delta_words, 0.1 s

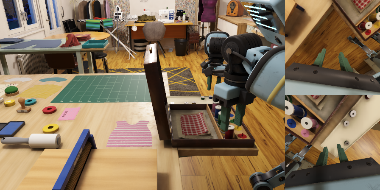R 327 437 1064, -1 100 1, -78 -1 63, 30. L 234 341 571, 0 100 1, 88 0 48, 42. Base. Camera 523, -1 40 92, 100 3 0

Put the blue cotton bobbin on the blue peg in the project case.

R right 2 down 1 away 24 ccw 8 tipright 1 L right 0 B500500500
